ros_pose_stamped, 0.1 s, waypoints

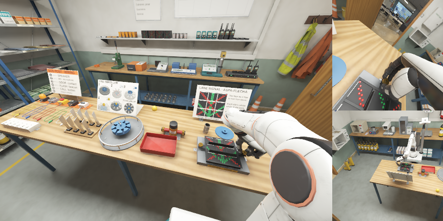R 505 -189 73, 0 -6 -100, 1 -100 6, 17, tips 21 46 175, 34 83 178, 9 85 177, -14 57 87, -30 57 78. Base. Camera 26 176 655, 79 18 -59, 23 -97 0
pose: {position: {x: 0.5045, y: -0.1887, z: 0.0730}, orientation: {x: 1.000, y: 0.005, z: 0.002, w: 0.029}}
gripper: {position: 0.0165}
thumb: {thumb_x: 0.0211, thumb_y: 0.0463, thumb_z: 0.1754}
index: {index_x: 0.0336, index_y: 0.0835, index_z: 0.1777}
middle: {middle_x: 0.0090, middle_y: 0.0848, middle_z: 0.1770}
ring: {ring_x: -0.0136, ring_y: 0.0566, ring_z: 0.0865}
little: {little_x: -0.0296, little_y: 0.0568, little_z: 0.0781}
base: {forward: 0.0000, left: 0.0000, turn_left: 0.000}

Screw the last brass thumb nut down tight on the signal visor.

pose: {position: {x: 0.5062, y: -0.1887, z: 0.0723}, orientation: {x: 0.953, y: -0.300, z: -0.012, w: 0.026}}
gripper: {position: 0.0014}
thumb: {thumb_x: 0.0230, thumb_y: 0.0615, thumb_z: 0.1714}
index: {index_x: 0.0318, index_y: 0.0753, index_z: 0.1757}
middle: {middle_x: 0.0080, middle_y: 0.0778, middle_z: 0.1750}
ring: {ring_x: -0.0146, ring_y: 0.0578, ring_z: 0.0815}
little: {little_x: -0.0296, little_y: 0.0578, little_z: 0.0751}
base: {forward: 0.0000, left: 0.0001, turn_left: 0.000}
